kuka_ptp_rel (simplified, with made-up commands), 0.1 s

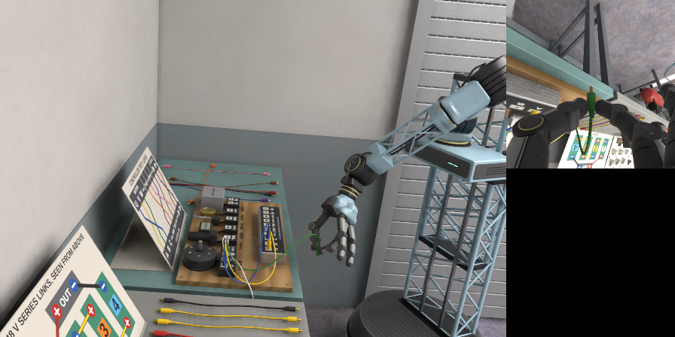R joints -58 65 -50 118 -44 -43 -15, 748 232 912, 57 22 -79, -32 95 4, 6, tips 0 -14 175, 30 100 174, 0 15 177, -30 100 175. Torso joints 624. Base. Camera 1528 1372 1612, -40 -86 -32, -92 39 8

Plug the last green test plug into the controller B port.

PTP_REL {A1 2.99, A2 -1.00, A3 -0.87, A4 -1.21, A5 -4.07, A6 -3.12, A7 -1.52}
GRIP(0.0)
SET_index({index_x 0.0, index_y -1.4, index_z 0.6})
